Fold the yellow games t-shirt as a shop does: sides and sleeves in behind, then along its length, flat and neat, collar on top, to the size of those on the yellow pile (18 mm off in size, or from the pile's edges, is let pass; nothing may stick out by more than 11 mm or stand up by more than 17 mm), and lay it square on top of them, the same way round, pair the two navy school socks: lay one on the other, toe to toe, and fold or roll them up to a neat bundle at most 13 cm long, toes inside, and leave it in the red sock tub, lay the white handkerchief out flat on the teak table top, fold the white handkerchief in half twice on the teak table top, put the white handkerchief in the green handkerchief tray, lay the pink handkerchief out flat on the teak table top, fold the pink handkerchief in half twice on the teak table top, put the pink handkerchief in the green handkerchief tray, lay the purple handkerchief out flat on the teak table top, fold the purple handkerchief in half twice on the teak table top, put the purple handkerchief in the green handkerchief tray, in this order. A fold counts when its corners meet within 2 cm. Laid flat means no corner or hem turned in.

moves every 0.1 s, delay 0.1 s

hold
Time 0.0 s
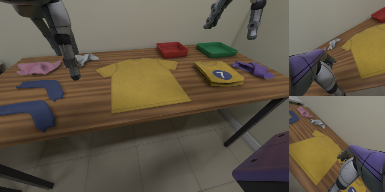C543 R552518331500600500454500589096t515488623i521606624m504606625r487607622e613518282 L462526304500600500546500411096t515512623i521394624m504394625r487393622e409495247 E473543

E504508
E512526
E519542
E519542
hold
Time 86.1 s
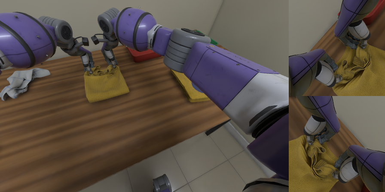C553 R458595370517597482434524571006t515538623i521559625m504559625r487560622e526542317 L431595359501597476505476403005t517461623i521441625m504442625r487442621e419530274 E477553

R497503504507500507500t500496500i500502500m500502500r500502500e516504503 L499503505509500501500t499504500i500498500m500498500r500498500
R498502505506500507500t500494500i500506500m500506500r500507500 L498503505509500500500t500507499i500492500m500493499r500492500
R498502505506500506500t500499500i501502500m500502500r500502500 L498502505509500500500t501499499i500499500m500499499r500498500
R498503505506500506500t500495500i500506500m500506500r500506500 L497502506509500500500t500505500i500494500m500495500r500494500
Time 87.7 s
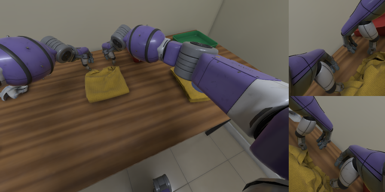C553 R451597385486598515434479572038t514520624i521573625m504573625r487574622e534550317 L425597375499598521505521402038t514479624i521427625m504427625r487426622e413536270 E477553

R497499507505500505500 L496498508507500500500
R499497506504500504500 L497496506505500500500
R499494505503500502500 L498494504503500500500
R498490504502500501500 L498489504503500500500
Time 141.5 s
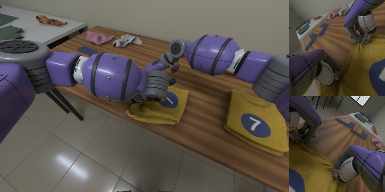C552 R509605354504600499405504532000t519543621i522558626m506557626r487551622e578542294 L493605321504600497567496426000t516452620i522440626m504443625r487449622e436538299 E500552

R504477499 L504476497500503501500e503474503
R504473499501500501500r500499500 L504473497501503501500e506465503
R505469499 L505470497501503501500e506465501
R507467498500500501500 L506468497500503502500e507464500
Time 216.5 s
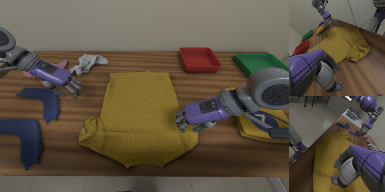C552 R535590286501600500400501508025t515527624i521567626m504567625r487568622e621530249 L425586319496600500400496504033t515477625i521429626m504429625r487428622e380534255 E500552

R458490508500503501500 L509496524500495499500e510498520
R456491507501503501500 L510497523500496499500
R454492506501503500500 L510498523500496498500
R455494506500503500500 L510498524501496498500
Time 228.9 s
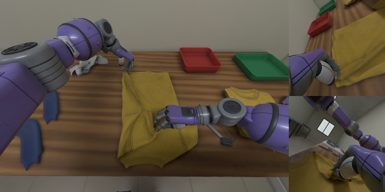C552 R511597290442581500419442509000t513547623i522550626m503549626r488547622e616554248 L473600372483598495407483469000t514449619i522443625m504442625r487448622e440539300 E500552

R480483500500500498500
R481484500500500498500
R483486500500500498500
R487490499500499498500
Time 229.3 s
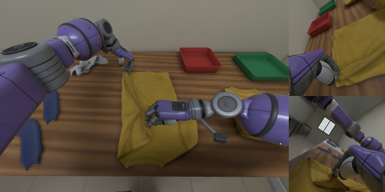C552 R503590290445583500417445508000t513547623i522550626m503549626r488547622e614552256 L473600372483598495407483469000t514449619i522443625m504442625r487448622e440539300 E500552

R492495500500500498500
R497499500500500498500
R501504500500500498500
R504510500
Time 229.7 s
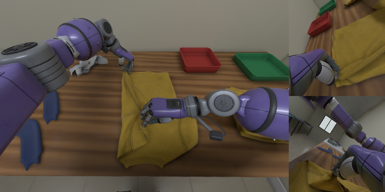C552 R501589290447585500415447508000t513547623i522550626m503549626r488547622e613550260 L473600372483598495407483469000t514449619i522443625m504442625r487448622e440539300 E500552

R507514500500500499500
R510517500e503503493
R512519501500500499500
R513520501500500498500
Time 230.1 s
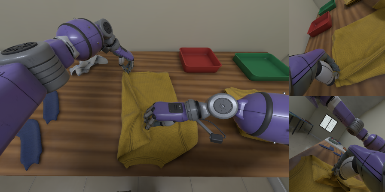C552 R504595290449586500415449508000t513547623i522550626m503549626r488547622e613551258 L473600372483598495407483469000t514449619i522443625m504442625r487448622e440539300 E500552

R513518501
R509511500
R503504500
R500501500
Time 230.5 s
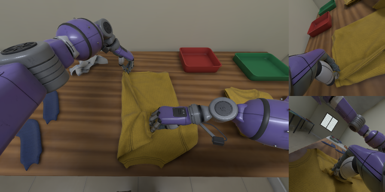C552 R508601290450586500414450508000t513547623i522550626m503549626r488547622e614553255 L473600372483598495407483469000t514449619i522443625m504442625r487448622e440539300 E500552

hold
Rt508538475
R502500500500500499500t506528484i497482491m502492494r499504500 L501500501500500499500t505482490i498519491m500510495r500498500
R503501500500500498500t503505496i499499498m501503498r499508500 L503500502501500498500t503502501i499507497m500503498r500494500
R504502500499500497500t502488501i500509500m500513501r500513501 L504500502501501498500t502516505i500498500m500498500r500491500
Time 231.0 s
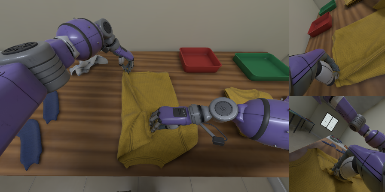C552 R509601290451587500413451508000t514547623i522551626m504550626r488549622e614553255 L474600372484599495407484469000t513449619i520442625m503442625r487447622e440539300 E500552

R504502500499500497500t501493502i499501499m499502499r500503500 L504500501501501498500t502517506m501499500r500494500
R504501500500499495500t501487503i498504499m500504500r500505500 L504501501501500497500t502521505i500495500m501495500r500494500
R503501500501499492500i499503500 L503501501501499496500t501509502i500497500m500498500r500498500
R502501500501499491500t500490500i500509500m500509500r500509500 L503502501501498496500t500506500i500495500m500495500r500495500
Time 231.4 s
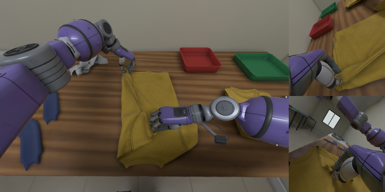C552 R511602290456590499410457508005t515537624i521556625m504557625r487557622e615551255 L475600373488599496406488469015t515469625i521439625m504438625r487439622e440540300 E500552

R502501500501498491500t500499500i500502501m500502500r500502500 L503503501501498495500t500500499i500499500m500499500r500498500e494501499
R503502500500498491500t500496500i500506500m500506500r500506500 L504504501502499495500t500503499i500495500m500495500r500495500
R504502501500498490500t500498500i500502500m500502500r500502500 L504503502502499496500t500501500i500498500m500498500r500498500
R504501500501498490500t500494500i500507500m500506500r500507500 L505503501502499496500t500505500i500495500m500495500r500495500
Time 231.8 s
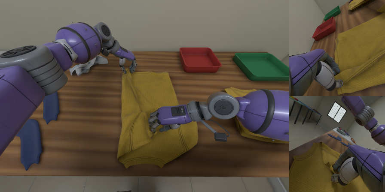C552 R512603290469595499405469505017t515531625i521563625m504563625r487563622e614548259 L477601373495600498406495467022t515472624i521435625m504435625r487434622e438541299 E500552

R504500500501498491500t500499500i500501500m500501500r500501500 L506502502502499496500t500502500i500498500m500498500r500497500
R504501500500498493500t500496500i500504500m500504500r500504500 L507501502501498496500t500504500i500496500m500496500r500496500
R505500501500498495500t500498500i500501500m500502500r500501500 L510501502t500502500i500498500m500498500
R508500501500498496500t500497500i500503500m500503500r500503500 L514501501500497499500t500503500i500497500m500497500r500498500
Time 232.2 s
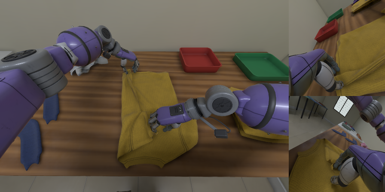C552 R515604291481598499402481502025t515527625i521567625m504567625r487568622e613546262 L480602374501600500407501464030t515475624i521431625m504431625r487430622e437543299 E500552

R509500501501499497500e502493499 L517501501501497499500r500498500
R510500501501499497500 L519501501501497498500t500502500i500498500m500498500
R510500501500498497500t500498500i500501500m500501500r500501500 L520501501501497498500t500503500i500498500m500498500r500498500
R511500501500498497500 L520500502501497499500t500502500
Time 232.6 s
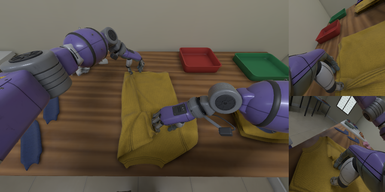C552 R519604291486599500401486500029t515525625i521569625m504569625r487570622e614543262 L488603375503600501408503460035t515478624i521428625m504428625r487428622e440544299 E500552

R510500501500498497500i500501500m500501500 L519500502500497499500t500502500i500498500m500498500r500498500
R510500501500498497500 L517500501500497499500
R509499501500498497500 L515500501501497499500
R508497500 L512497501501497499500t500501500
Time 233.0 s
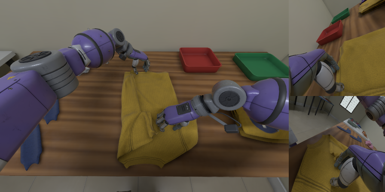C552 R523604291490599499401490497032t514523625i521570626m504570625r487570622e615542260 L496603375504600501410504456039t515480624i521426625m504426625r487426622e444544299 E500552

R507495500500500501500 L509495501
R507492500500500502500 L507491501500497500500
R506489500500500502500 L506488501500496500500
R505486500500500502500 L505485501500497500500
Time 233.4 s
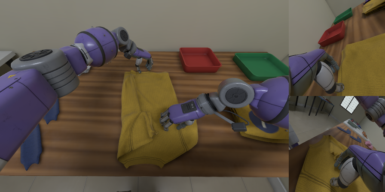C552 R526601291489599499401489496032t514523625i521570626m504570625r487570622e616541258 L500600376504600502412505452040t515481624i521426625m504426625r487426622e445543300 E500552

R505486500500500502500 L504486500500498500500
R503490500500500502500 L503490500500498500500
hold
hold
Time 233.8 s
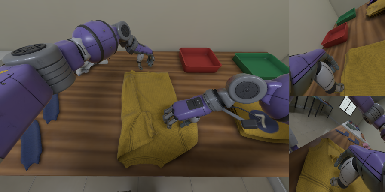C552 R528596291486599500401486496032t514523625i521570626m504570625r487570622e618539255 L501595376504600502414505449040t515481624i521426625m504426625r487426622e443540300 E500552

hold
R503499502 L478497499500502501500t500499500m500501500r501504499e483496498
R505498504500501499500 L456494498499504501500t501490498i500506499m500503499r501506499e470494496
R506496505 L448494498499505501500t500498500i500502500m500503500r500503500
R506496506500501499500 L455497497499506502500t500494500i500506500m500507500r500504500
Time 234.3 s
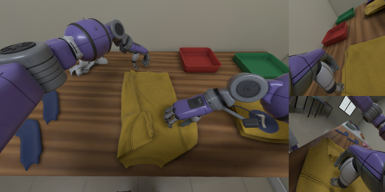C552 R529596292486599500401486497032t514523625i521570626m504570625r487570622e618538254 L492594376503600502412504452036t515478624i521427625m504427625r488429621e437539299 E500552

R508495507500502499500 L465499497499505502500t500499501m500509500r500504500
R510495508500502499500 L471501498499504502500t500497500i500504500m500505500r500505500
R510494508500502498500 L476506499t500497500i500504500m500504500r500505500
R511494509500502498500r500501500 L480511499t500496500i500504500m500502500
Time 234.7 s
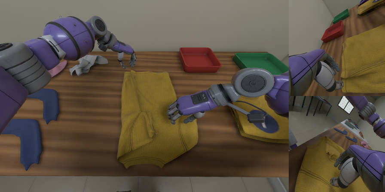C552 R532594295488599500401488499032t514523625i521570626m504570625r487570622e619537253 L476593374501600501409501458025t515474624i521433625m504435625r488434621e429539297 E500552

R511494509500502498500 L486515499i500504500
R512494510500502499500 L491517499i500501500
R513493511500502499500 L499516500t501487497i499507498m500505499
R513492510500503498500 L507513501t500498500i500501500m500501500
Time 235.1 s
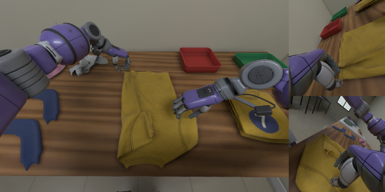C552 R537591299490600500401490502032t514523625i521570626m504570625r487571622e620536252 L469599374501600501409501459018t515470624i521437625m504437625r488437621e427542296 E500552

R513492511500503498500 L512508502t501490497i500506498m500503499
R514492511500503498500i500501500m500501500 L514504502t499505501i500497501m500497500
R514493511499502498500 L515501502t499505501
R513493511499502498500 L516501502m500498501
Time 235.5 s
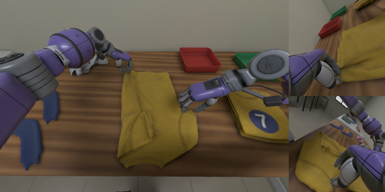C552 R543588304493600501400493506032t514523625i521570626m504570625r487571622e620534251 L473603375500600500409501459006t516462622i521442624m504440624r488437621e432544297 E500552

R513492511500503498500 L516500502
R513492511500503498500 L516500501
R513493510500502498500 L516500501
R512494510500502498500t501499500 L515500501
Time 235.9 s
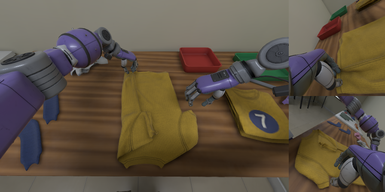C552 R549584308495600500401495510033t514523625i521571626m504571625r487571622e620533251 L480603375500600501409501459016t515469624i521438625m504438625r488437621e437544298 E500552

R512494510500502498500e500495501 L514500501
R511493509500503498500e500494501 L514500500
R510494508 L513500499
R510495508500502499500 L512499498e503496502
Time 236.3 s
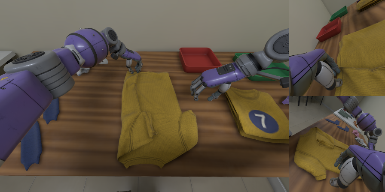C552 R554582312498600500401498513034t515523625i521571626m504571625r487571622e620532252 L486603375500600501409501459016t515469624i521438625m504438625r488437621e441544299 E500552

R508495507 L510493497
R507496506500501499500 L508487495
R506496505500501499500 L507481493
R505497504500501499500 L507477492
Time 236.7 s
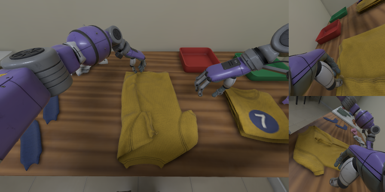C552 R558579315499600500401499515034t515522625i521571626m504571625r487571622e620531252 L491600374500600501409500459016t515469624i521438625m504438625r488437621e440542299 E500552

R503498502500501499500 L505484494
R501500501
L500500500
hold
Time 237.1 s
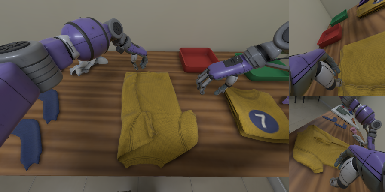C552 R559578317500600500401500517034t515522625i521571626m504571625r487571622e620531252 L493594372500600501409501459016t515469624i521438625m504438625r488437621e436539299 E500552

R500500501 L500499498499501500500t500501500i500499500m500499500r500499500
R498500506 L498496488499502500500
R497501512500501500500 L496492476499503500500t500502500i500498500m500498500r500498500
R495501516500502500500 L494490468500504500500e463492491
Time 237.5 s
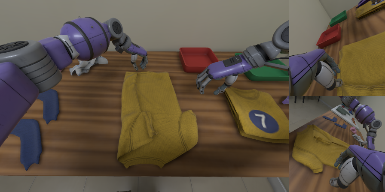C552 R559579318500600500401500517034t515522625i521571626m504571625r487571622e619531253 L493593370500600500408500460017t515469624i521437625m504437625r488437621e434538299 E500552

R494501517 L495489466500504500500t500503500i500498500m500497500r500497500e466490490
R494502519501502500500 L497489464499504500500i500498500m500498500r500498500e469490489
R494502520 L498490462499505500500t500503500i500497500m500497500r500497500
R494502521500502500500 L499489461499506500500
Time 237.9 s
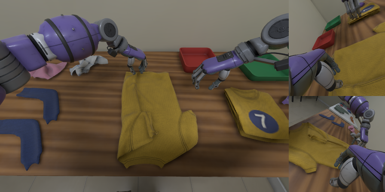C552 R557579325500600500402500519034t515522625i521571626m504571625r487571622e616532260 L491589356500600500406500465022t515472624i521435625m504434625r488434621e419535294 E500552

R493501522500502500500 L500489460499506500500t501503500i500497500m500497500r500497500
R493503522500502500500 L502491460499506500500
R493503524e487499519 L503491459499506500500t500503500i500497500m500497500r500497500e482492489
R492503524501502500500 L505493460499506500500e486492491
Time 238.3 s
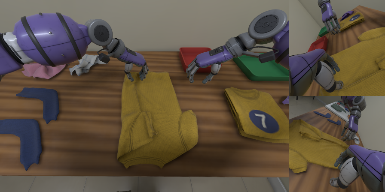C552 R554580334500600500402500522034t515522625i521571626m504571625r487571622e612533267 L491584339500600500404500473028t515475624i521432625m504431625r488431621e409532289 E500552

R491503525501502500500 L507495460499506500500t500502500i500498500m500498500r500498500e488494492
R490505525500502500500 L510497461499506500500e493497495
R488505525 L513499463499505500500e497498498
R485504526501502500500 L519501462499505500500e502497502
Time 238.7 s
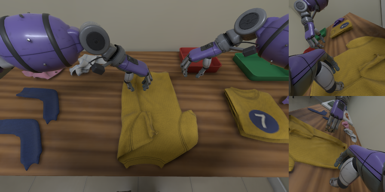C552 R550582345500600500403500524034t515522625i521571626m504571625r487571622e605533276 L494582322500600500402500482033t515477624i521429625m504429625r488428622e404530286 E500552

R482505527 L524502462500504500500
R481505526501502499500 L530502463500504499500
R481506525 L533503464499504499500
R481507524500502500500 L536504466499504500500
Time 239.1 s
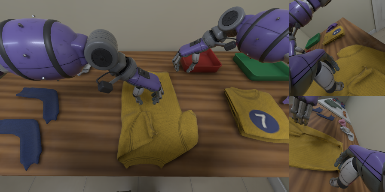C552 R543583356500600500404500526034t515522625i521571626m504571625r487571622e595534285 L504582306500600500401500488033t515477624i521429625m504429625r488428622e408529288 E500552

R481507522 L538504468500504500500
R482507520501501500500 L538505471500504500500e537500517
R485507517501502500500 L535505476500503500500
R488508514 L533506481500503499500
